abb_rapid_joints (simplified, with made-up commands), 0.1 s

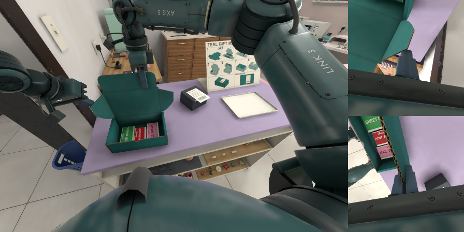R joints 113 7 -103 66 -65 91 -29, 518 -9 227, 0 0 -100, 100 -9 0, 3. L joints 114 58 -108 118 80 -59 60, 505 198 187, 53 -22 -82, 12 98 -18, 0. Torso joints 328. Base. Head -14 46. Camera 107 -20 457, 68 -17 -72, -25 -97 0
T_ROB_R: MoveAbsJ [113.4,7.1,-103.2,65.6,-64.6,91.0,-28.6], v10, fine, tool0;
T_ROB_R: g_MoveTo 2.6;
T_ROB_L: MoveAbsJ [114.4,58.5,-108.3,117.7,80.1,-58.8,60.0], v10, fine, tool0;
T_ROB_L: g_MoveTo 0.0;
Set_torso [328.0];
Set_base [0.0,0.0,0.0];
Set_head [-14.4,45.7];

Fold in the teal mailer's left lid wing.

T_ROB_R: MoveAbsJ [113.4,7.1,-103.4,65.5,-64.7,90.8,-27.8], v20, fine, tool0;
T_ROB_R: g_MoveTo 0.0;
T_ROB_L: MoveAbsJ [114.8,53.1,-107.2,120.2,80.3,-62.9,66.4], v300, fine, tool0;
Set_base [-0.1,0.0,0.0];
